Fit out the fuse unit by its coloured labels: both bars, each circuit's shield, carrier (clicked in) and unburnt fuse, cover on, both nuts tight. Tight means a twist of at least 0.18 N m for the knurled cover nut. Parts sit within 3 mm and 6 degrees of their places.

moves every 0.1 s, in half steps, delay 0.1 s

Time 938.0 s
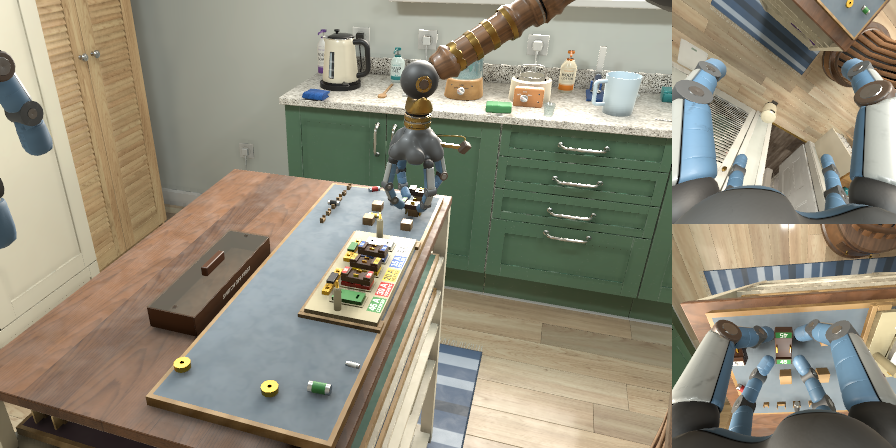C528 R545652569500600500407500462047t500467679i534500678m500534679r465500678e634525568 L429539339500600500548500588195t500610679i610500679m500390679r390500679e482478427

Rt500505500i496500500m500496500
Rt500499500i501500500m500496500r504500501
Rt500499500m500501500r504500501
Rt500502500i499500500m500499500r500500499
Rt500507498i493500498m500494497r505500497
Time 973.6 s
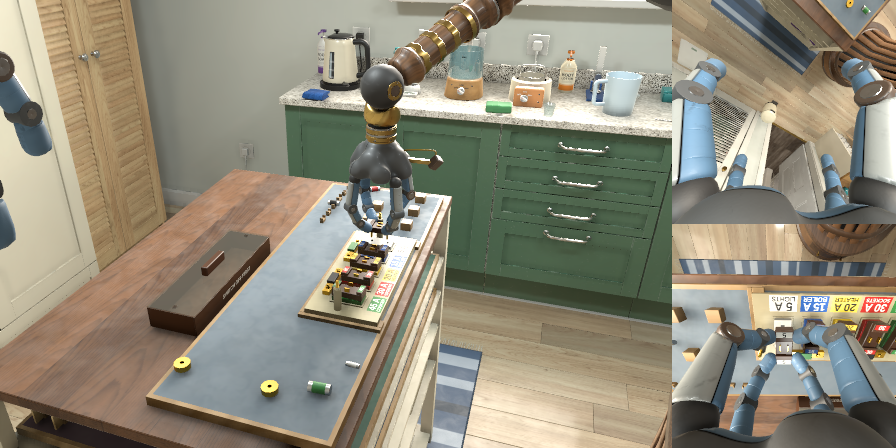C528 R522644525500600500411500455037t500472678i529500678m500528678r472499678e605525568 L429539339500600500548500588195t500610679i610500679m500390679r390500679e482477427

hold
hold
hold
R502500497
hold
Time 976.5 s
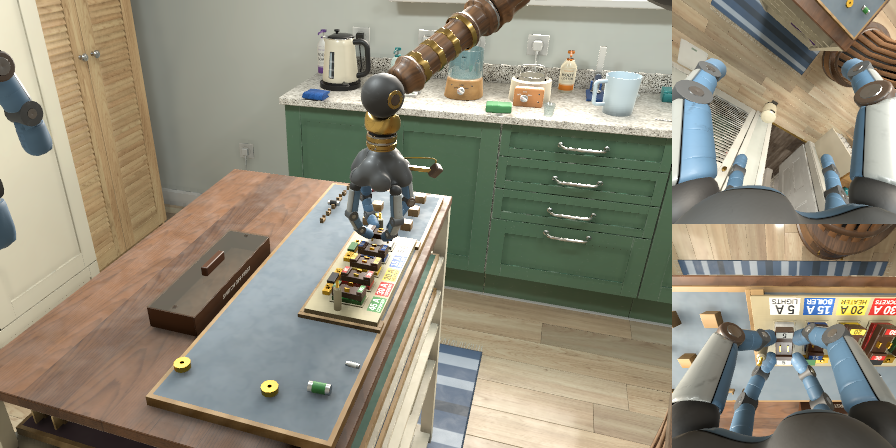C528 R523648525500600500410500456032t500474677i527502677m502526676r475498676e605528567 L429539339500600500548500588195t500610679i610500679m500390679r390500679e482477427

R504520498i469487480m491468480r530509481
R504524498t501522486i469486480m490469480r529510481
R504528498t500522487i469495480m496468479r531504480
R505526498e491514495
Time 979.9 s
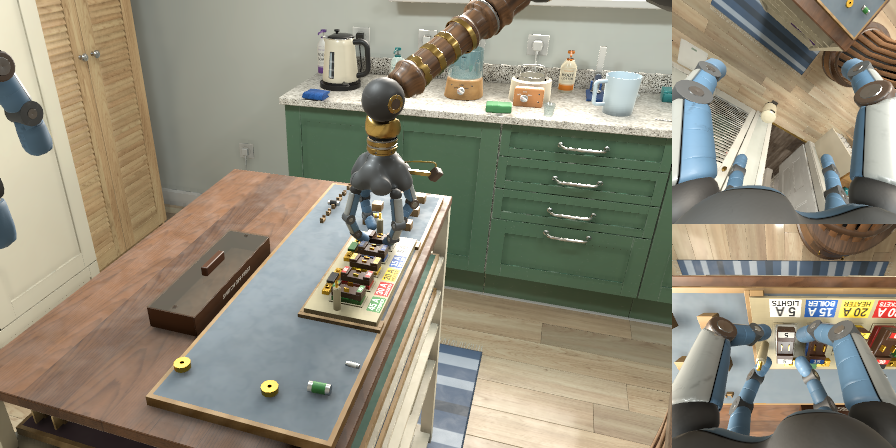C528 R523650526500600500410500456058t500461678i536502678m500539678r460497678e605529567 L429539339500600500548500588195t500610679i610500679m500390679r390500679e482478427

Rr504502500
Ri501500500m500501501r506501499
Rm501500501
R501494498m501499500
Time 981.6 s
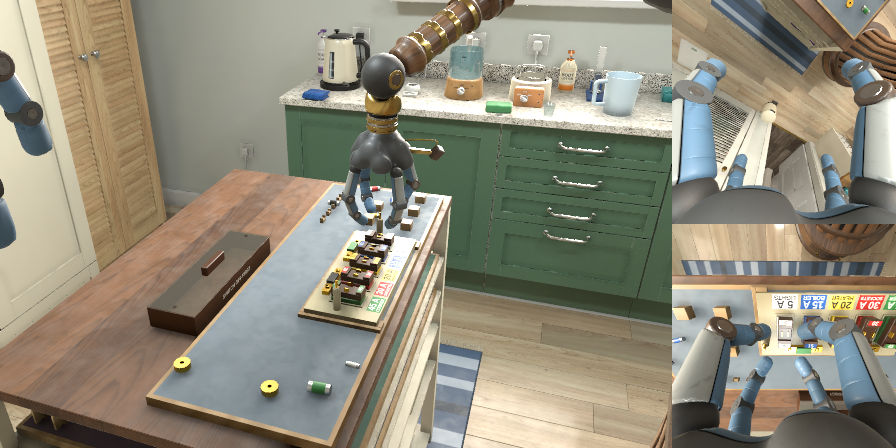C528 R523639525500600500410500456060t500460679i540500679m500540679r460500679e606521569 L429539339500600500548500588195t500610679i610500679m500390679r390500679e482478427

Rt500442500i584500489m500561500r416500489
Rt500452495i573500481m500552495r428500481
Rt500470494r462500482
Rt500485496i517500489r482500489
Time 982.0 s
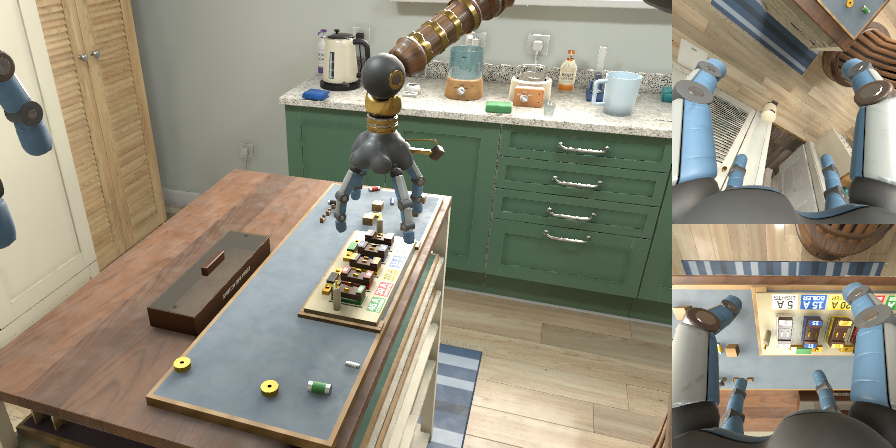C528 R523639525500600500410500456184t500398681i627500671m500602682r374500671e606521569 L429539339500600500548500588195t500610679i610500679m500390679r390500679e482478427

Ri514500489r487500490
Rt500498499i511500491r490500492
R503496506500502500500t500514500m500495500r491500493
R507490520500508500500m500489500
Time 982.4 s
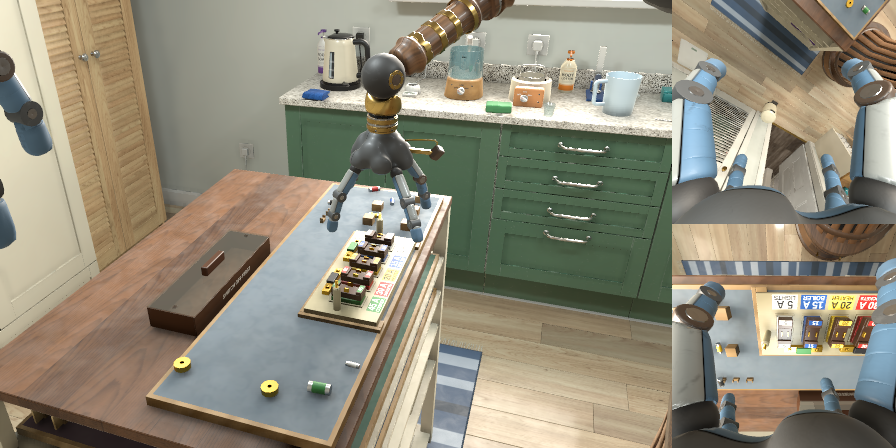C528 R523639525500600500410500456195t500389679i644500659m500609679r358500660e606521569 L429539339500600500548500588195t500610679i610500679m500390679r390500679e482478427

R510488540500514500500t500512500m500489500
R514494561502518501500t500507499m500490499
R517498572502522501500t500505500m500490500e530494503
R518498574500522500500t500504500m500489500
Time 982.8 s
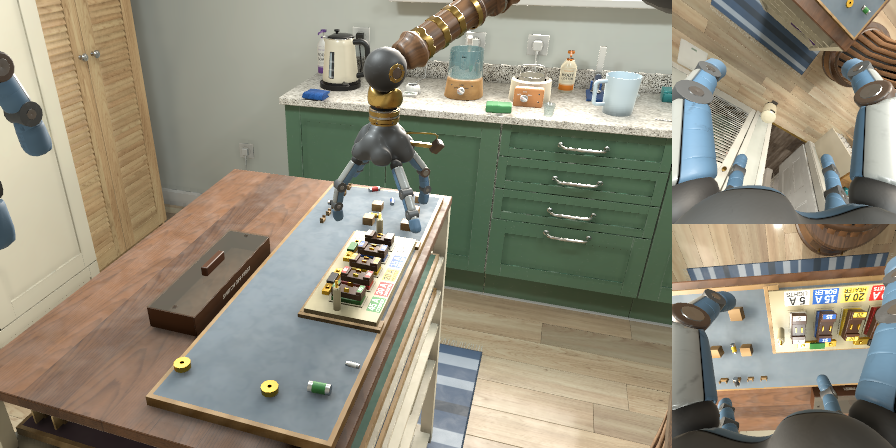C528 R525638536500600500406500466170t500406679i645500658m500595679r353500657e614520570 L429539339500600500548500588195t500610679i610500679m500390679r390500679e482478427

R517498576500522500500t500505500m500488500
R517498576501522498500t500507500m500489500
R516498573501522498500t500508500m500489500e518498501
R517498572502522501500t500508500m500489500e518496501
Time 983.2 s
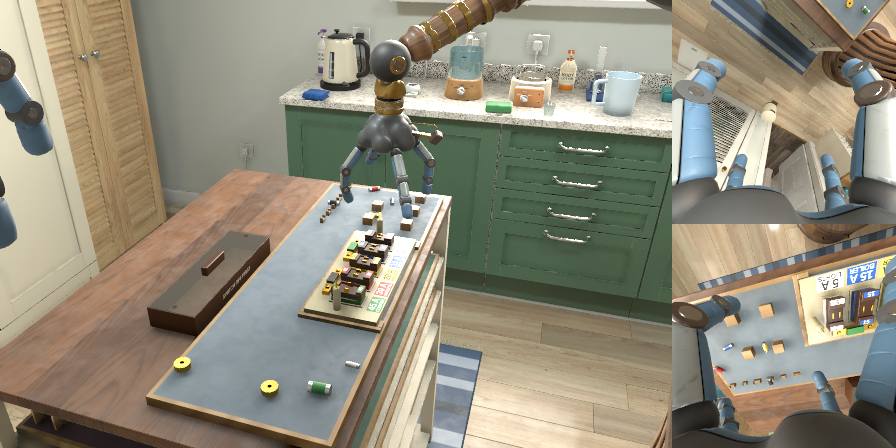C528 R528638551500600500402500481152t500411679i645500658m500583679r353500657e619519570 L429539339500600500548500588195t500610679i610500679m500390679r390500679e482478427

R516500573502522501500t500507500m500489500
R518506574502522501500t500507500m500488500
R515514571502520501500t500508500m500488500
R514524568500522500500t500508500m500488500e498522496
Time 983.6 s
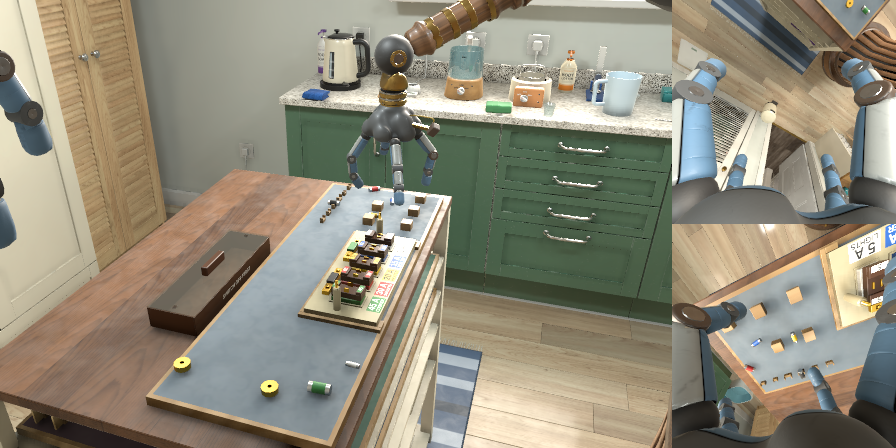C528 R532639568500600500400500498130t500421679i645500658m500570679r353500657e625519570 L429539339500600500548500588195t500610679i610500679m500390679r390500679e482478427

R513536558500522500500t500508500m500488500e491526495
R510548547503520499500t500510500m500488500e488534493
R507550532503518499500t500512500m500487500e486536492
R505544516502514501500t500512500m500487497
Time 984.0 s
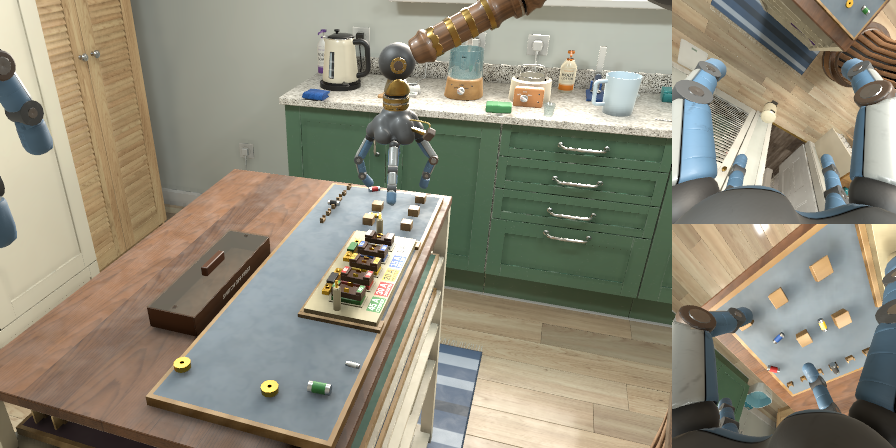C528 R535647581500600499401500514106t500431679i645500658m500556679r353500657e625525569 L429539339500600500548500588195t500610679i610500679m500390679r390500679e482478427

R504532505502510501500t500512500m500487492
R503522499502508501500t500512500m500488488
R501512498t500512499m500489487
R502506497t500512494m500489491
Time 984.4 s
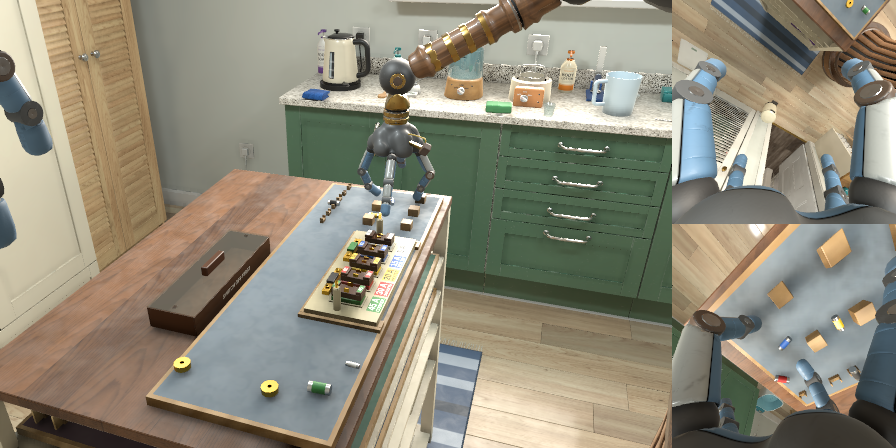C528 R535655584500600499403500522074t500446679i645500658m500540672r353500657e624531568 L429539339500600500548500588195t500610679i610500679m500390679r390500679e482478427

Rt500512489m500489495
Rt500511488m500490499
R501498498500502500500t500512489m500494499
Rt500510494m500495500
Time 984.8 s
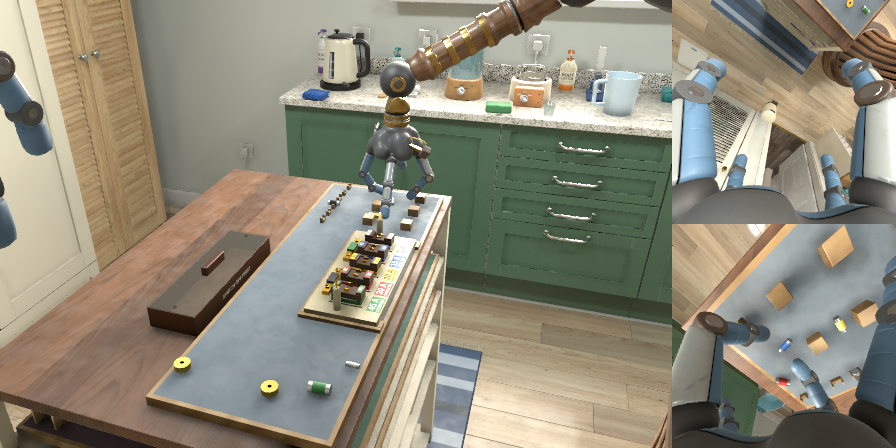C528 R535656584500600500403500523045t500462669i645500658m500527663r353500657e624532567 L429539339500600500548500588195t500610679i610500679m500390679r390500679e482478427

Rt500508497m500495500
Rt500505500
Rt500504500
Rt500504500
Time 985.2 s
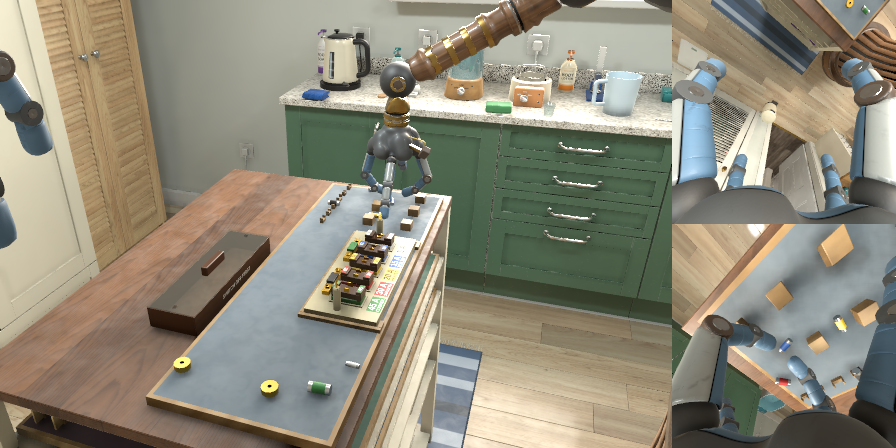C528 R535656584500600499403500524028t500473663i645500658m500521663r353500657e624532567 L429539339500600500548500588195t500610679i610500679m500390679r390500679e482478427

Rt500506500
Rt500503498i500500501m500496497r501500501
Rt500506496i496500503m500489493r504500503
Rt500502500i501500500m501500500r501500500
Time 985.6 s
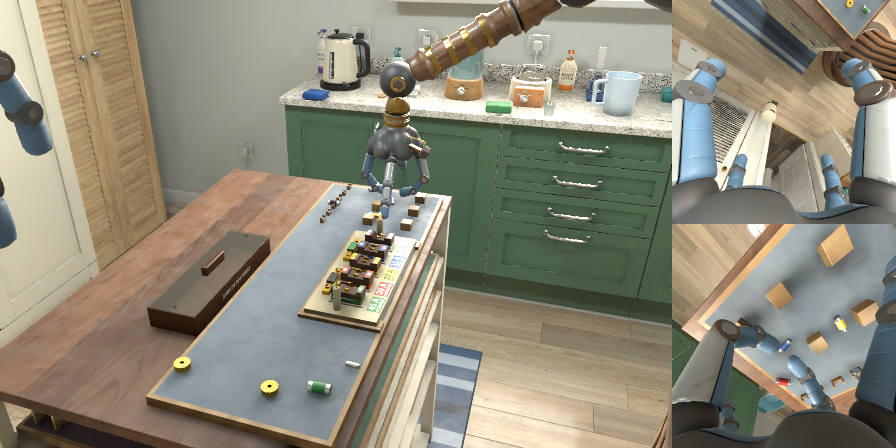C528 R535656584500600499403500524021t500479663i646500658m500520663r353500657e624532567 L429539339500600500548500588195t500610679i610500679m500390679r390500679e482478427

Rm500503502
hold
Rr498500499
hold
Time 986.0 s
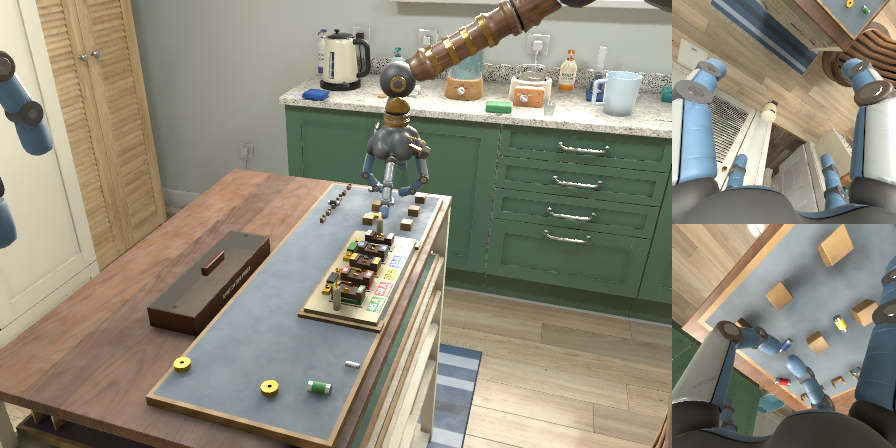C528 R535656584500600499403500524018t500481663i646500657m500518662r355500658e624532567 L429539339500600500548500588195t500610679i610500679m500390679r390500679e482478427

hold
R498502496502496501500
R495510497502494501500
R497518498501496498500
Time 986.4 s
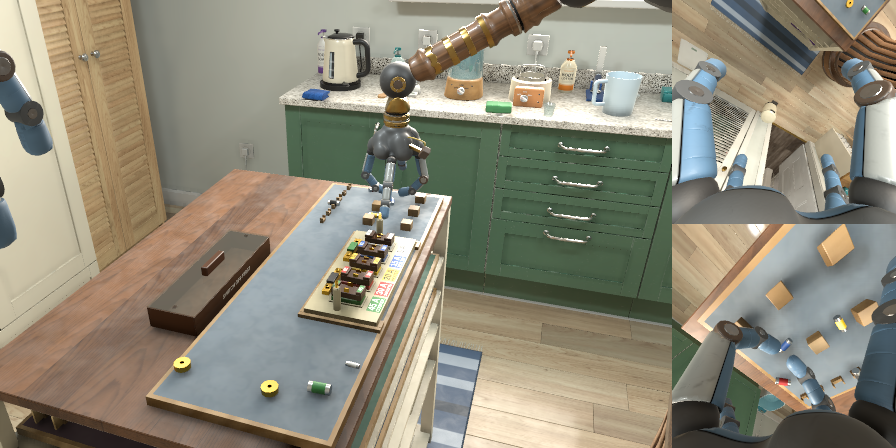C528 R535656584500600500403500523019t500480663i646500657m500519663r354500657e624532567 L429539339500600500548500588195t500610679i610500679m500390679r390500679e482478427

R499522497
R500522496
R501516498
R501506498
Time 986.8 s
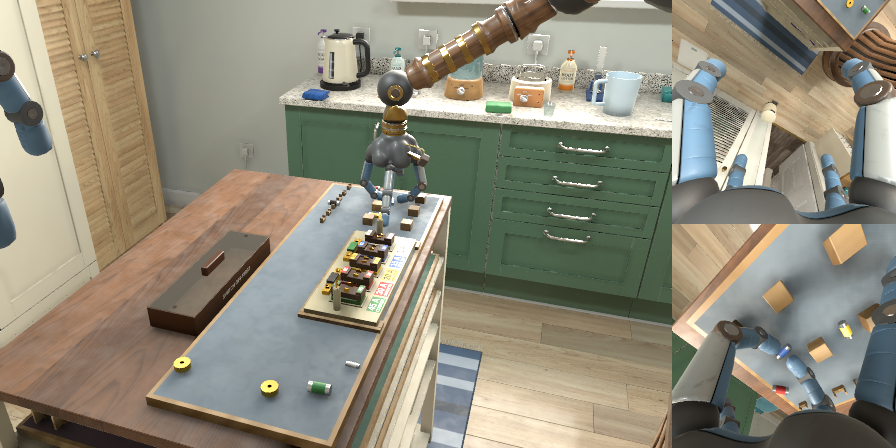C528 R534661584501600500402501521019t500480663i646500657m500519663r354500657e622535566 L429539339500600500548500588195t500610679i610500679m500390679r390500679e482478427

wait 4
Rm500501501
hold
Rt500499501
hold
hold
Rt500505500m500496500
Rm500495500
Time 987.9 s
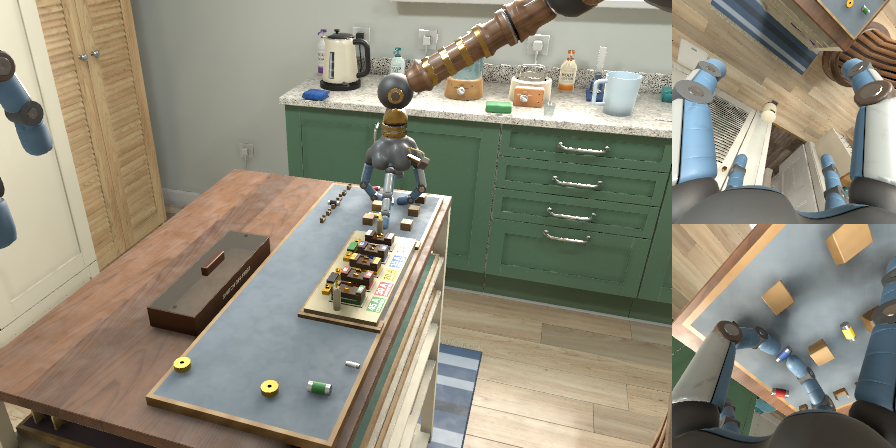C528 R534662584500600500402500521019t500481663i646500657m500519663r354500657e621536566 L429539339500600500548500588195t500610679i610500679m500390679r390500679e482478427

Rt500505500
Rt500505500m500495500
Rt500505500m500495500
Rt500505500m500495500
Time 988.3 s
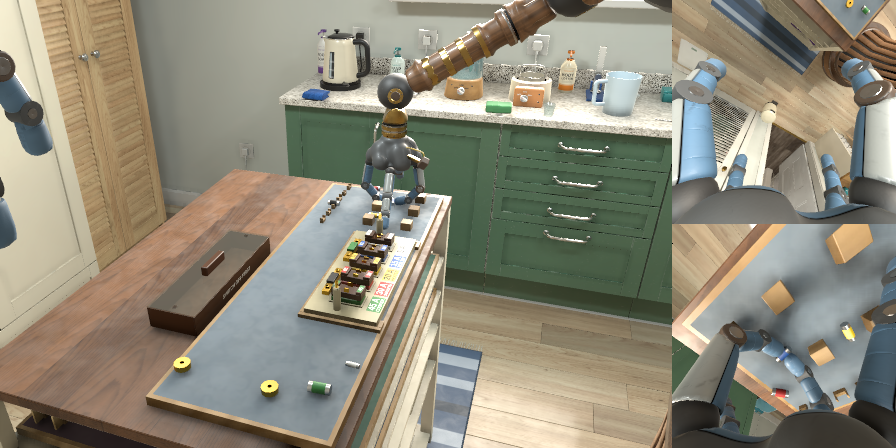C528 R534662584500600500402500521008t500487663i646500657m500514663r354500657e621536566 L429539339500600500548500588195t500610679i610500679m500390679r390500679e482478427

Rt500501499i499500501m500498498r501500501
Rt500502497i494500505m500496496r504500504
Ri493500506m500495495r508500507
Rt500504497i492500506m500494496r509500508
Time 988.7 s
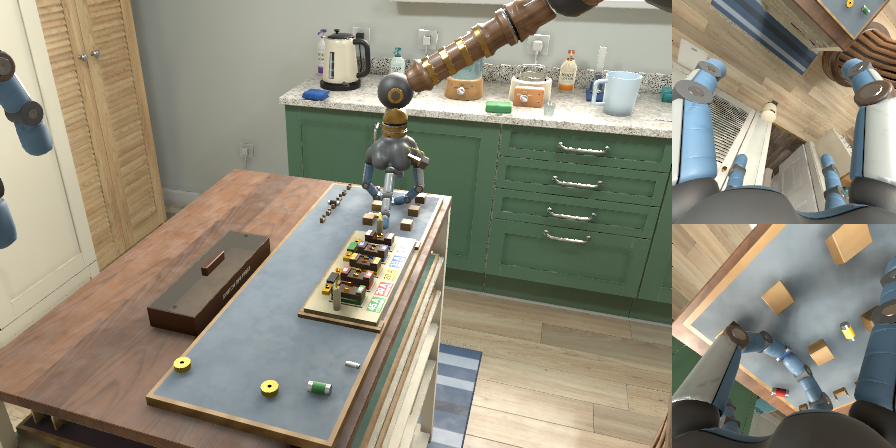C528 R534662584500600500402500521005t500488663i645500658m500513663r355500658e621536566 L429539339500600500548500588195t500610679i610500679m500390679r390500679e482478427

Rt500504498i492500506r508500507
Ri492500506m500495497r507500505
Ri492500506
R501492498
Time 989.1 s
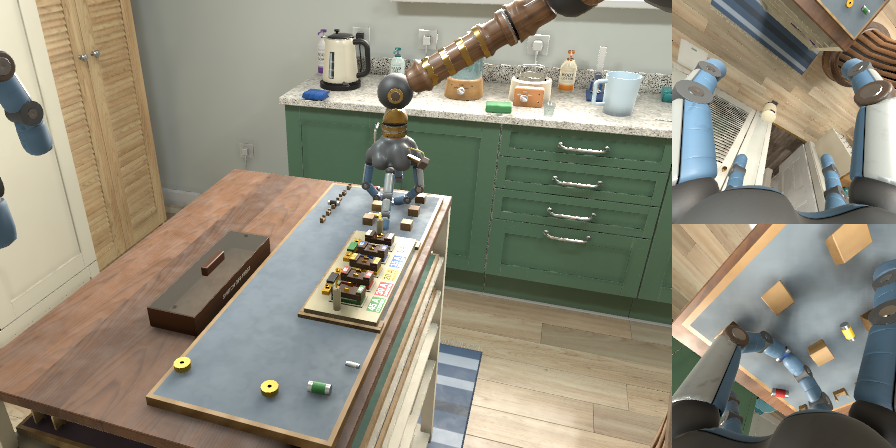C528 R534662584500600500402500521004t500489663i638500664m500513662r365500667e621536566 L429539339500600500548500588195t500610679i610500679m500390679r390500679e482478427

R501482498i492500505e494488503
R501462498502498501500i492500505r497500498e498474508
R500436496502492501500i492500505m501494497e505460512
R497420477500478500500i492500504e506452513
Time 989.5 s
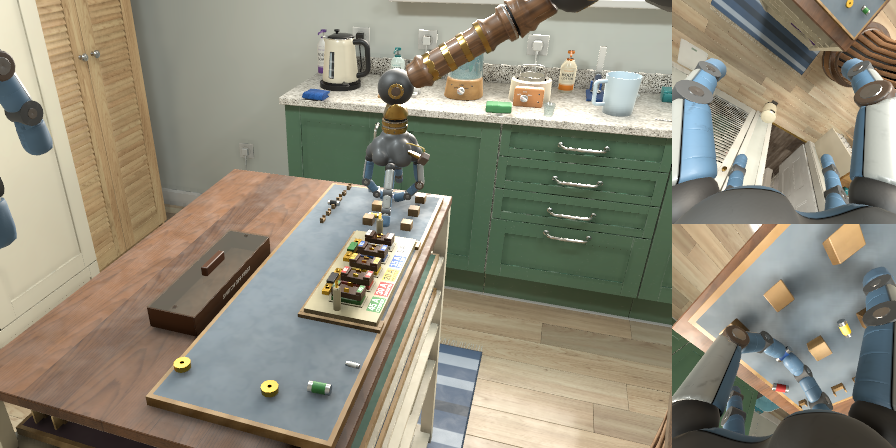C528 R534658584500600500402500520004t500489663i630500670m500513662r372500672e622533567 L429539339500600500548500588195t500610679i610500679m500390679r390500679e482478427

R490414444500460500500e499446513
R483432412500446500500e485454510
R478462389498442499500e469472506
R475486378498442499500e458490501
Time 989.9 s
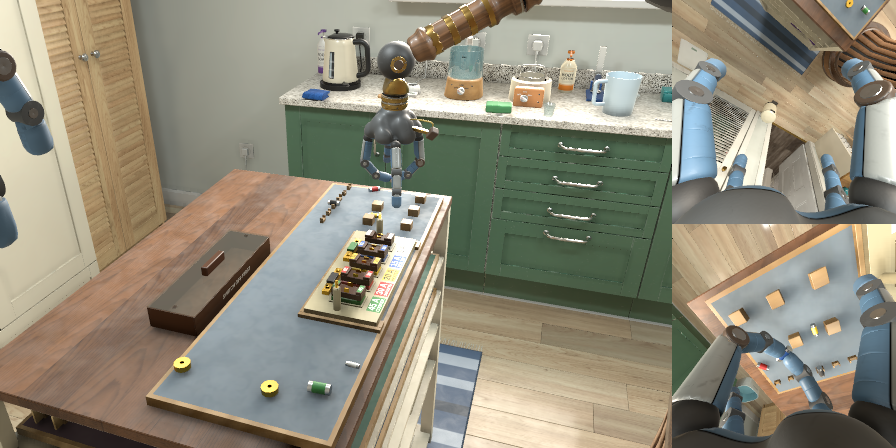C528 R532642574499600501400499493004t500489663i622500674m500513663r370500671e624521570 L429539339500600500548500588195t500610679i610500679m500390679r390500679e482478427

R474496375498442499500e450498499
R474498375498442499500e437500497
R477500374500442500500e434502495
R477498374500442500500e429504492
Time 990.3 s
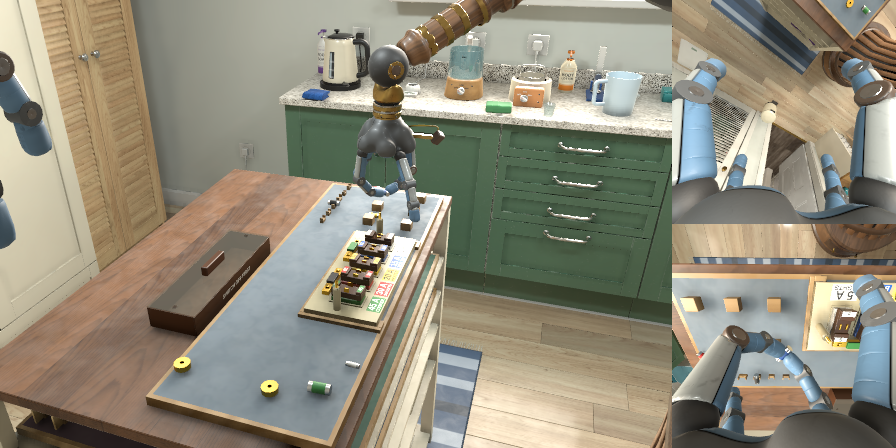C528 R526640548500600500413500451004t500489663i621500674m500513663r370500671e615518570 L429539339500600500548500588195t500610679i610500679m500390679r390500679e482478427

R478498377498444499500e422506488
R479506391498448499500e424512484
R483516412500458500500e432518482
R490526437500468500500e447520484
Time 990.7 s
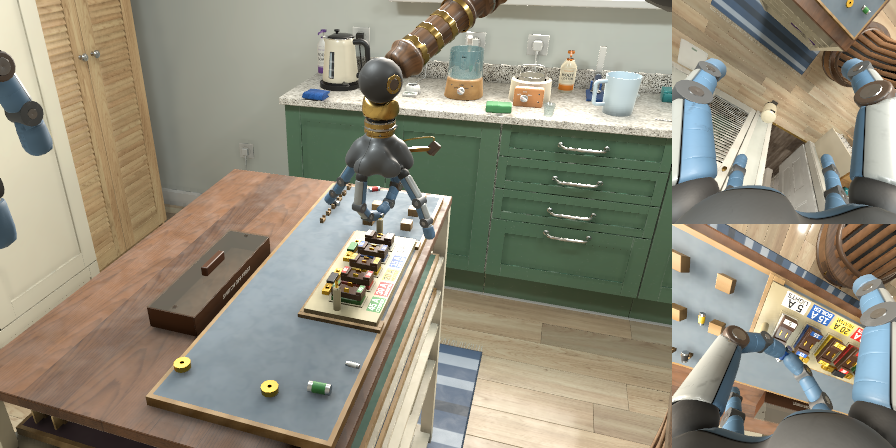C528 R521641522500600500441500419004t500489663i621500674m500513663r370500671e600519568 L429539339500600500548500588195t500610679i610500679m500390679r390500679e482478427

R494530462500476500500
R499526481498484499500
R500520491497490501500
R501512498499494502500
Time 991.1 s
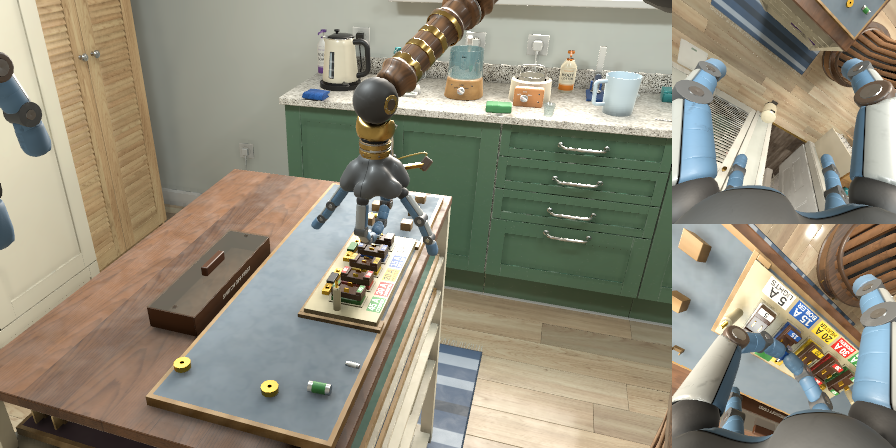C528 R519647513501600500458501409004t500489663i621500674m500513663r370500671e591523565 L429539339500600500548500588195t500610679i610500679m500390679r390500679e482478427

R501506498
R502502497500498500500
hold
hold
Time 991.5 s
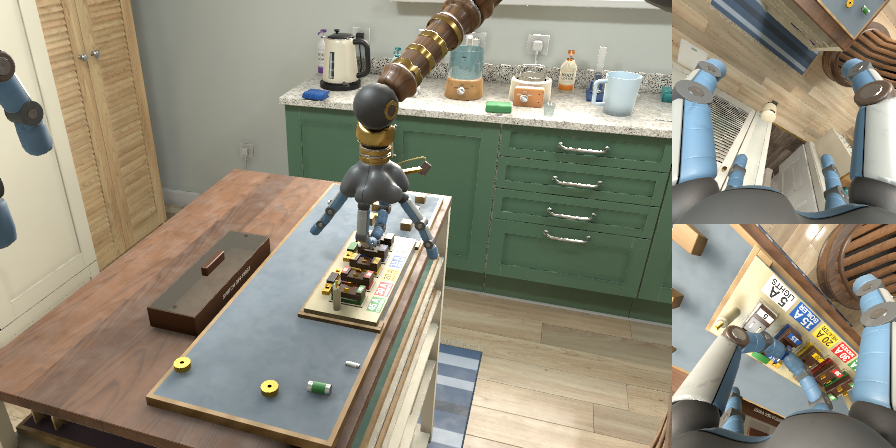C528 R519649513500600500461500408004t500489663i621500674m500513663r370500671e591524565 L429539339500600500548500588195t500610679i610500679m500390679r390500679e482478427

hold
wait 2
R502502501
R501506503
R501508503
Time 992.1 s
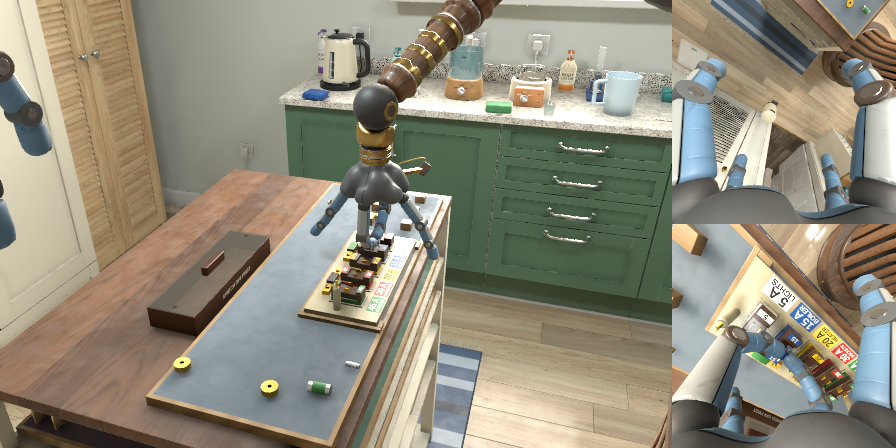C528 R519650513500600500461500408004t500489663i621500674m500513663r370500671e591524565 L429539339500600500548500588195t500610679i610500679m500390679r390500679e482478427

R502508501
R501506498
hold
hold
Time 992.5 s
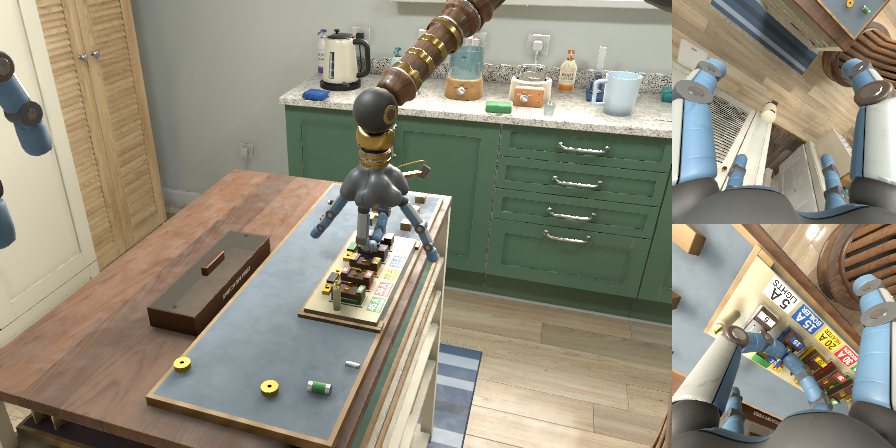C528 R519651513500600500461500408004t500489663i621500674m500512663r370500671e591526565 L429539339500600500548500588195t500610679i610500679m500390679r390500679e482478427

Rt500502499m500497498r499500499
Rt500501500m500499500r499500500
Rt500499500m500501500
Rt500498500m500502500r499500499
Rt500497500m500503500
Rt500496500m500503500
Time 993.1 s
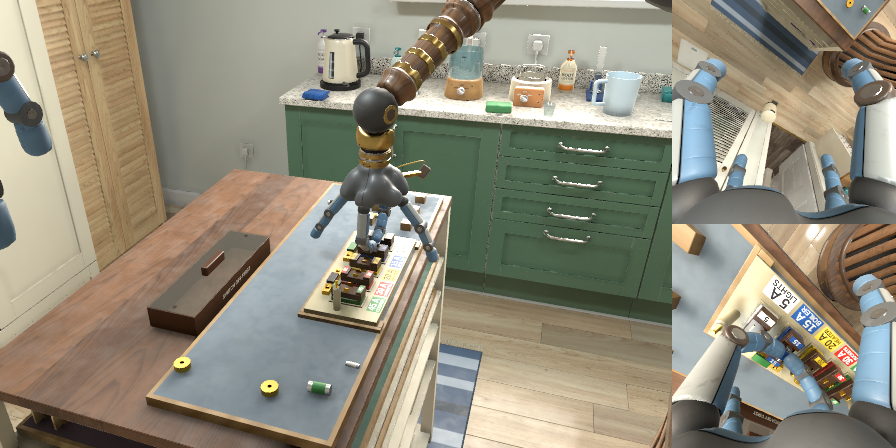C528 R519651513500600500461500408006t500488663i621500674m500513663r371500671e591526565 L429539339500600500548500588195t500610679i610500679m500390679r390500679e482478427

Rt500494500i510500494m500505500r493500495
Rt500496500i514500491m500506501r488500491
Rt500498500i515500491m500506501r487500490
Ri511500493r490500492
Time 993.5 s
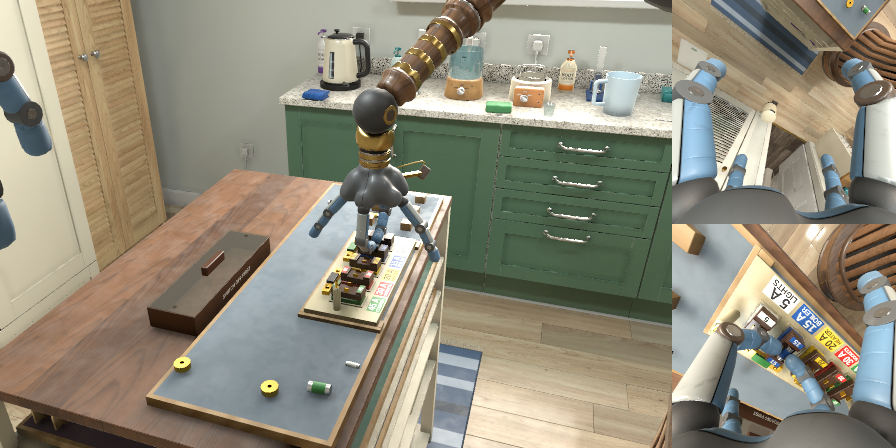C528 R519652513500600500461500408016t500482663i629500670m500517662r366500667e591526565 L429539339500600500548500588195t500610679i610500679m500390679r390500679e482478427

Ri508500494m500499500r494500495
Ri508500494r496500497
Ri507500495
hold
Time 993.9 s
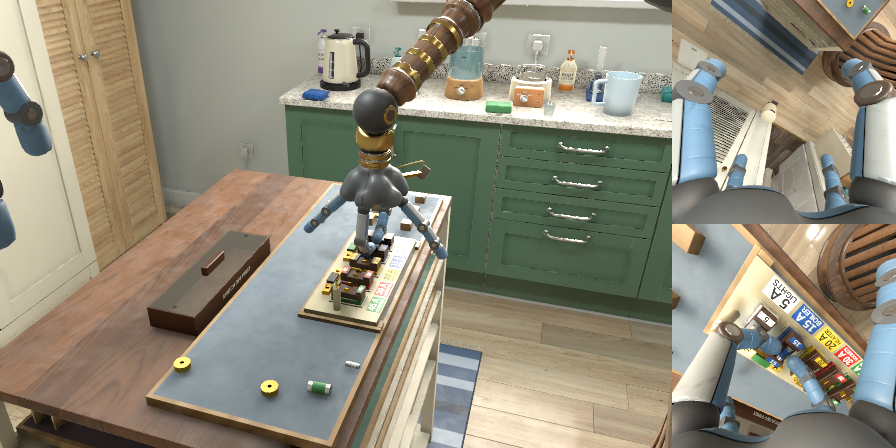C528 R519652513500600500461500408018t500482663i641500661m500519663r355500659e591526565 L429539339500600500548500588195t500610679i610500679m500390679r390500679e482478427

Rr499500499
R501490498t500498500m500502500
R501480498i502500498
R500474479
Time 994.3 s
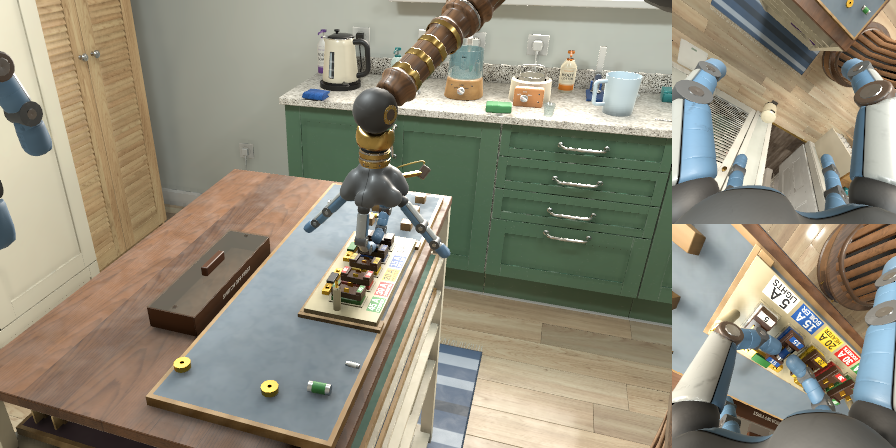C528 R519651513500600500461500408017t500482663i644500659m500519663r356500659e591525565 L429539339500600500548500588195t500610679i610500679m500390679r390500679e482478427

R497478448
R491484414e449512480
R487492394e432522470
R486498382
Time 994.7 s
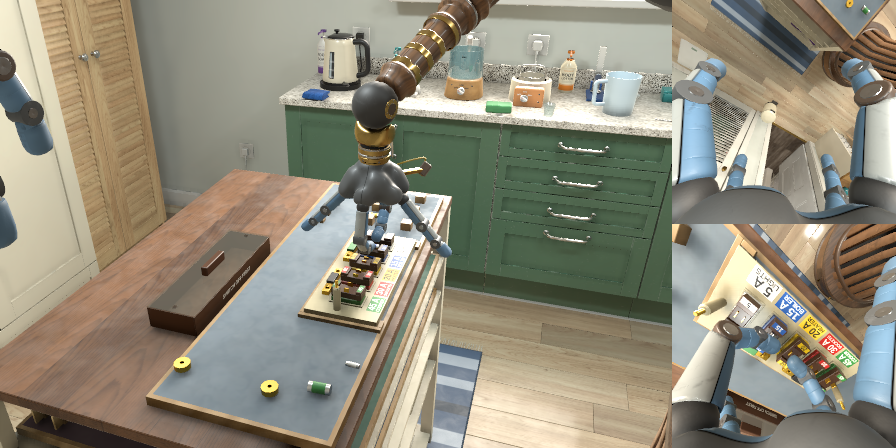C528 R518647503500600500461500408021t500480663i644500659m500520663r356500659e586525563 L429539339500600500548500588195t500610679i610500679m500390679r390500679e482478427

R486500379
R488500378
R487498380e423536445
R489498381
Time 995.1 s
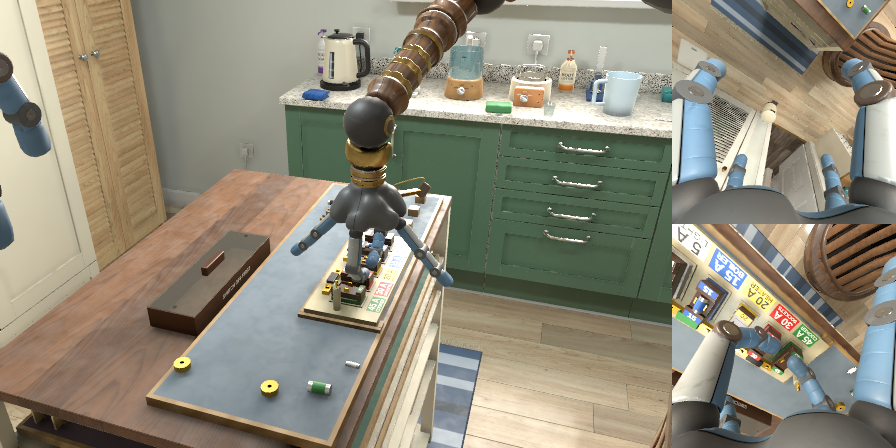C528 R514647478500600500461500408021t500480663i644500659m500520663r356500659e571534554 L429539339500600500548500588195t500610679i610500679m500390679r390500679e482478427

R486498382500498500500
R487502385
R490504388e436534427
R492510404e446528433
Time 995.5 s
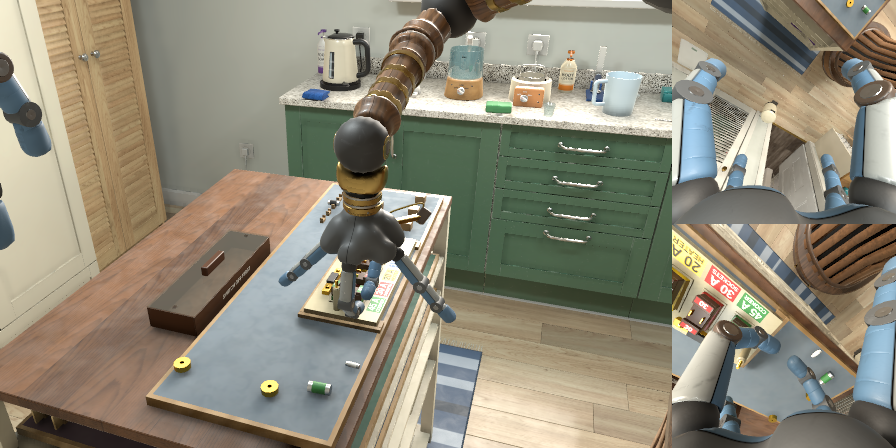C528 R511647452501600500462501408021t500480663i644500659m500520663r356500659e554542540 L429539338500600500548500588195t500610679i610500679m500390679r390500679e482478427

R493520427
R497528452
R500528475
R501524489
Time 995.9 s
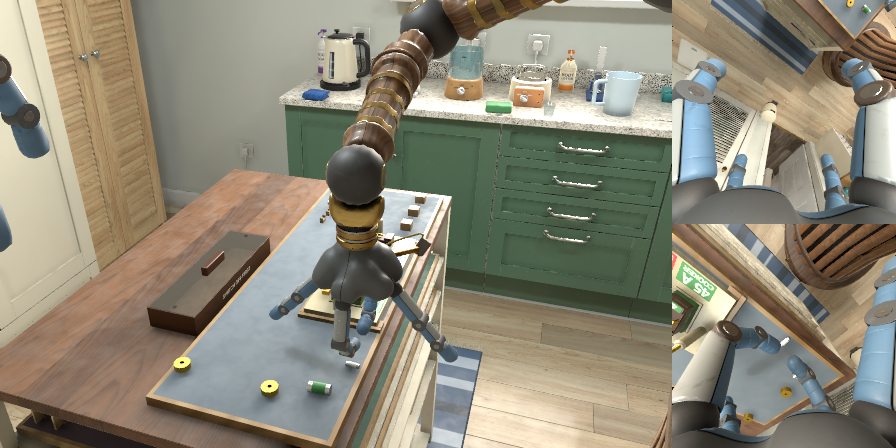C528 R509651435501600501462501408021t500480663i644500659m500520663r356500659e545548527 L429539338500600500548500588195t500610679i610500679m500390679r390500679e482477427

R502518497
R503512499
R503506499
R503502499
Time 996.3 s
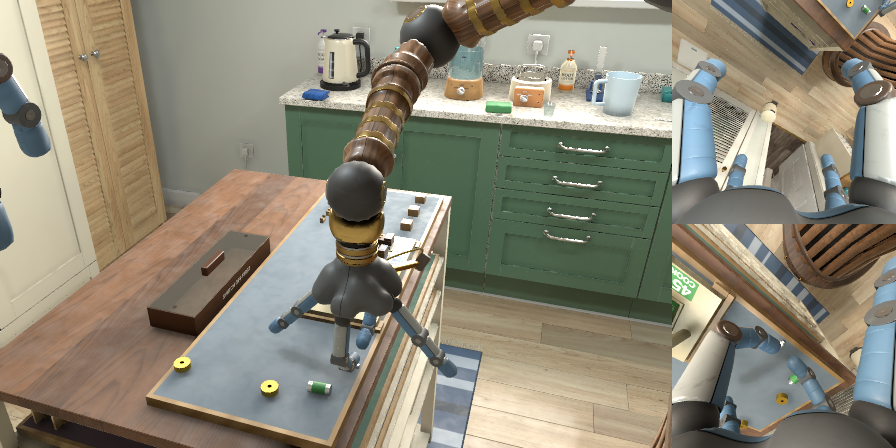C528 R509655434501600500462500408021t500480663i644500659m500520663r356500659e545551525 L429539338500600500548500588195t500610679i610500679m500390679r390500679e482477427

hold
hold
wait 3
R502500504
hold
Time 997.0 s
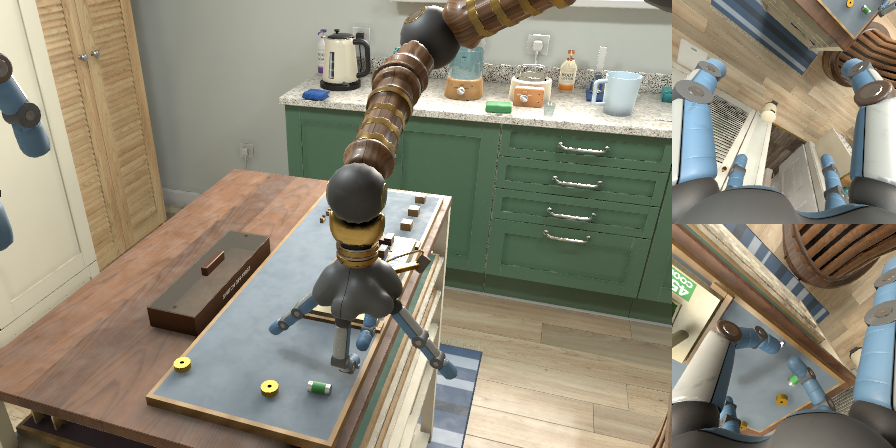C528 R509656434501600500462500408021t500480663i644500659m500520663r356500659e545551525 L429539338500600500548500588195t500610679i610500679m500390679r390500679e482477427

R503498502
hold
hold
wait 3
R499506502500494500500
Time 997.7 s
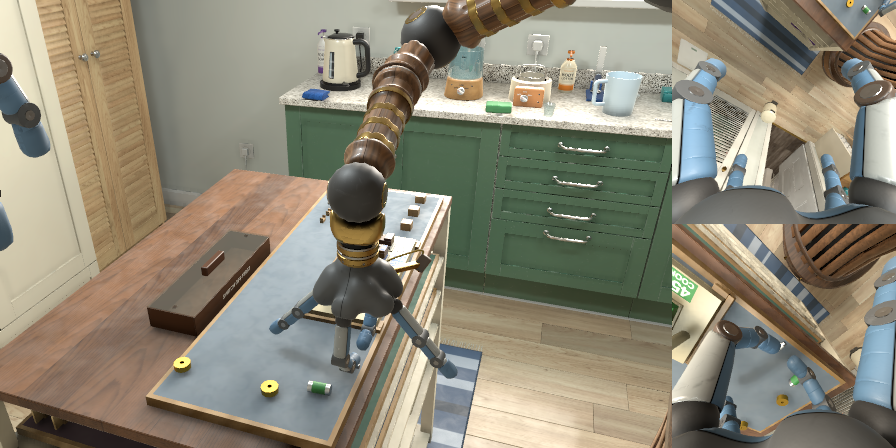C528 R509656434501600500462500408021t500480663i644500659m500520663r356500659e546551525 L429539338500600500548500588195t500610679i610500679m500390679r390500679e482477427

R499512502500492500500
R499518502499494502500
R502524501
R503524502
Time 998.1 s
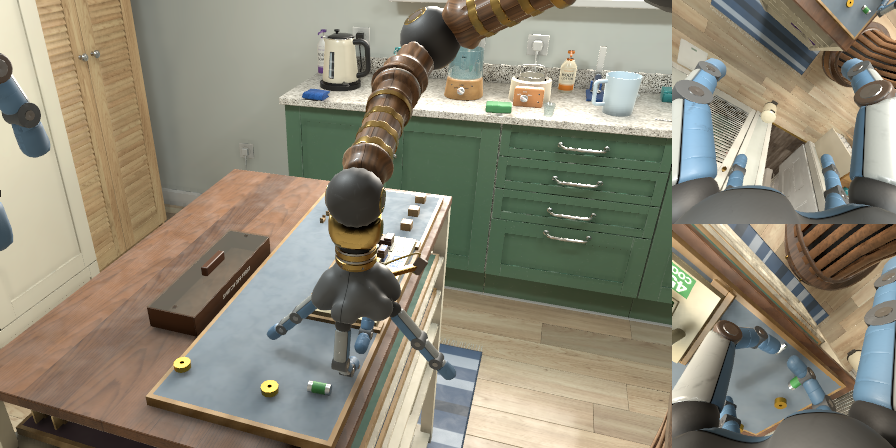C528 R508659434500600500466500406021t500480663i644500659m500520663r356500659e546552524 L429539338500600500548500588195t500610679i610500679m500390679r390500679e482477427

R504518500e497504494
hold
R503500499
hold
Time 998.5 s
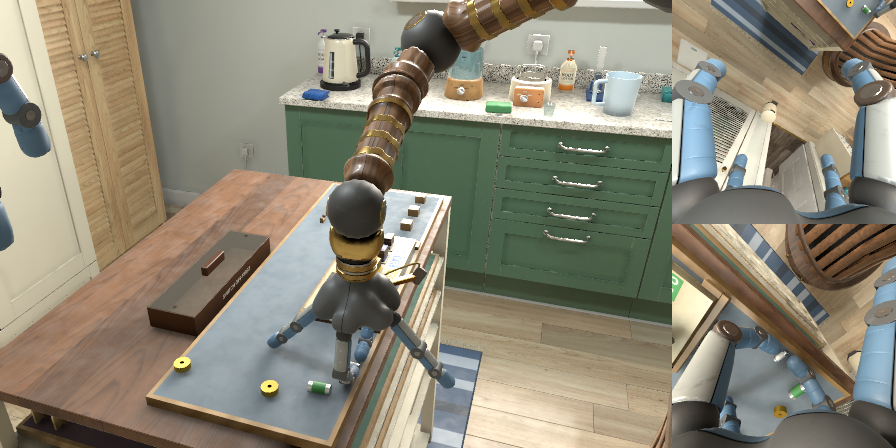C528 R508662435500600500466500406020t500480662i644500659m500520662r356500659e545553524 L429539338500600500548500588195t500610679i610500679m500390679r390500679e482478427

hold
Rt500499501
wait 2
Rt500504500i502500498m500496500
hold
Rt500505500m500495500
Rt500505500m500495500
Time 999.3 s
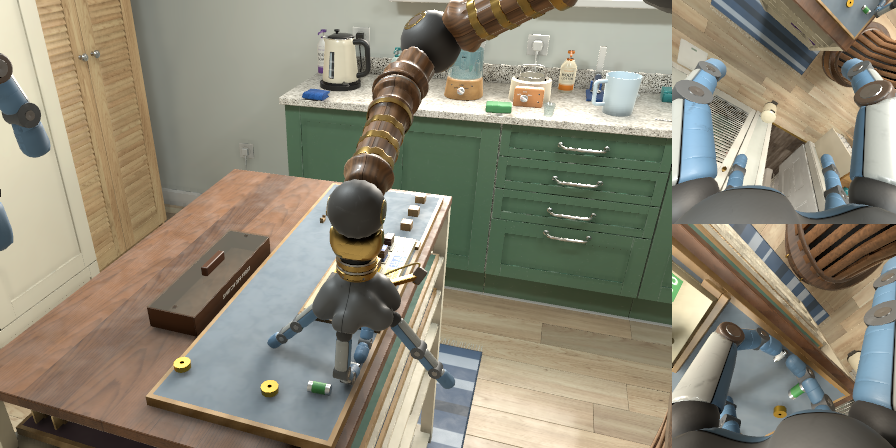C528 R508662434500600500466500406013t500484662i644500660m500516662r356500659e545553524 L429539338500600500548500588195t500610679i610500679m500390679r390500679e482478427

Rm500496500
Rt500504500m500495500
Rt500504500m500495500
Rt500504500
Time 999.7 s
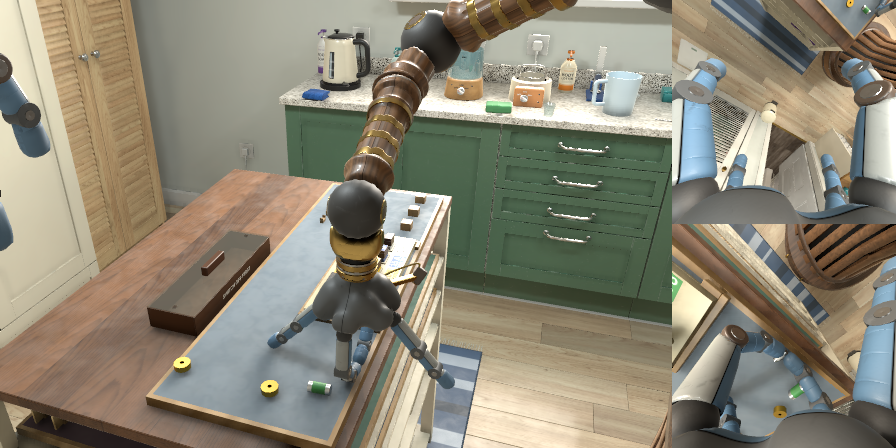C528 R508662434500600500466500406003t500489662i644500660m500511663r356500659e545553524 L429539338500600500548500588195t500610679i610500679m500390679r390500679e482478427

Rt500500499i502500498m500499499
Rt500501497i499500500m500496496r501500501
Rt500502497i495500504r506500505
Rt500503498i494500505r508500507
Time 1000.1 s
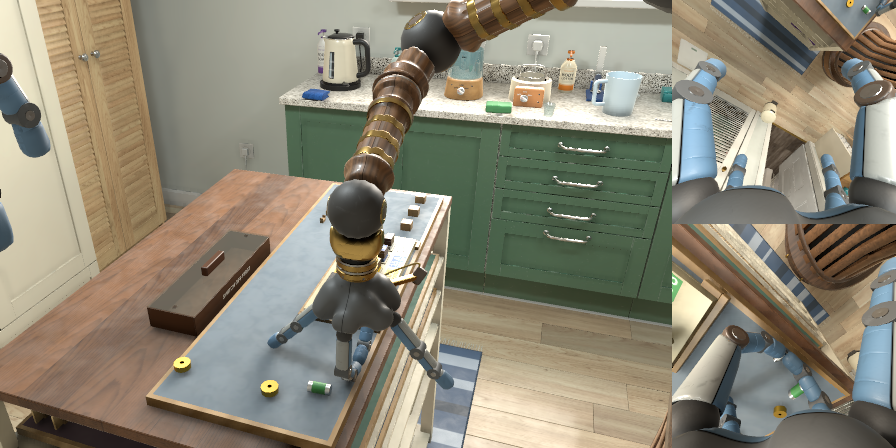C528 R508662434500600500466500406002t500489662i641500662m500511662r356500660e545553524 L429539338500600500548500588195t500610679i610500679m500390679r390500679e482478427

Ri495500504m500496498r509500507
Ri497500502
Rr506500504
R504496500501500498500i498500501r504500503
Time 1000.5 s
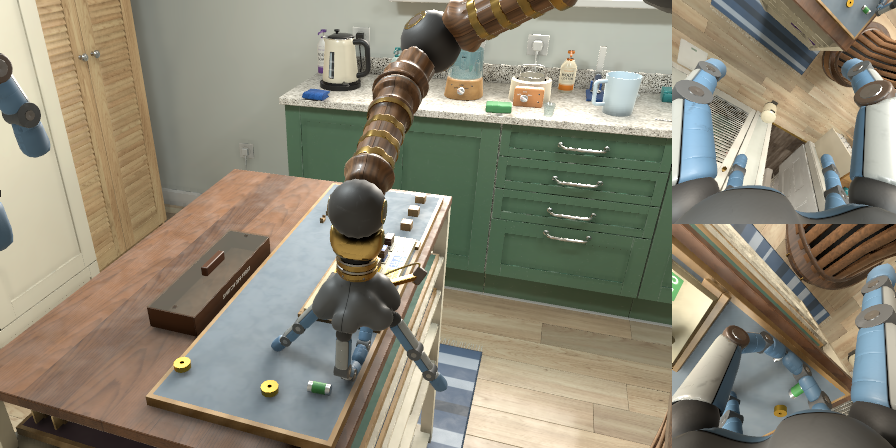C528 R508662434499600500466500406001t500490662i633500668m500510662r364500666e545553524 L429539338500600500548500588195t500610679i610500679m500390679r390500679e482478427

R504486500
R503466502
R503442506
R507434532500500500500
